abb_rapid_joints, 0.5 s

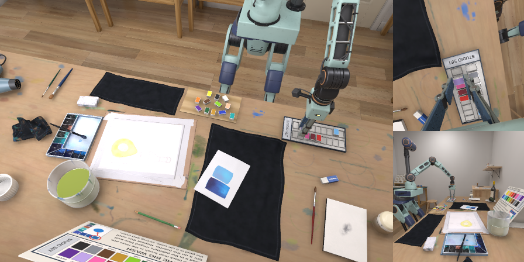R joints -43 47 -23 92 23 46 100, 510 243 58, -1 -1 -100, -100 0 1, 29. Torso joints 327. Base. Camera 1176 5 936, -52 -16 -84, -26 97 -2
MoveAbsJ [-43.2,47.4,-23.0,92.3,23.1,45.8,100.1], vmax, fine, tool0;
g_MoveTo 29.0;
Set_torso [327.0];
Set_base [0.0,0.0,0.0];

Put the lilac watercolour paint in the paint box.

MoveAbsJ [-42.6,48.2,-22.2,92.3,23.9,44.4,99.5], vmax, fine, tool0;
g_MoveTo 19.2;
